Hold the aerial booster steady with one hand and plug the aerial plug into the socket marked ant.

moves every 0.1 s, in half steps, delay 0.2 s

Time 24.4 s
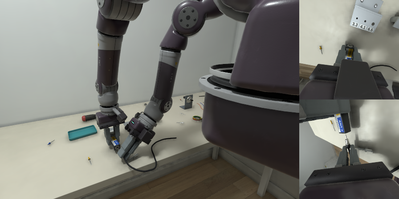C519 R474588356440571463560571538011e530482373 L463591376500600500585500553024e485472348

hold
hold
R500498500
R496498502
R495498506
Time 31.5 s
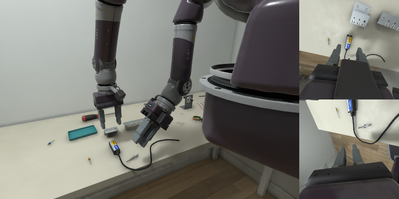C519 R489571350440571463560570537023e537462369 L463571376500600500585500553050e487456344

hold
hold
hold
hold
hold
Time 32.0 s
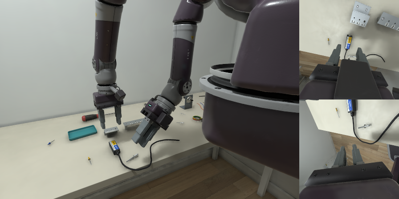C519 R489571350440571463560570537023e537462369 L463571376500600500585500553050e487456344

done
